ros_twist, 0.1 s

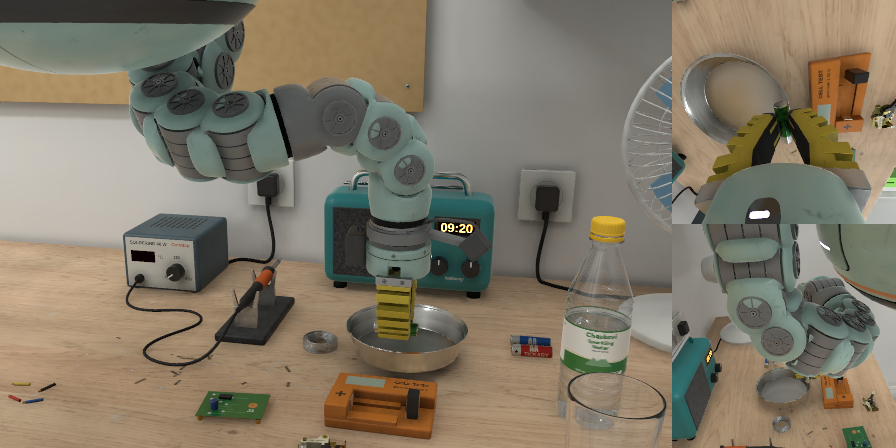R 194 -242 79, 8 1 -100, -100 0 -8, 10. Camera -524 -324 393, 94 20 -27, 21 -98 0

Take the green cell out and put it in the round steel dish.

twist: {linear: {x: 0.188, y: -0.011, z: -0.023}, angular: {x: 0.06, y: 0.22, z: -0.05}}
gripper: {position: 0.010}
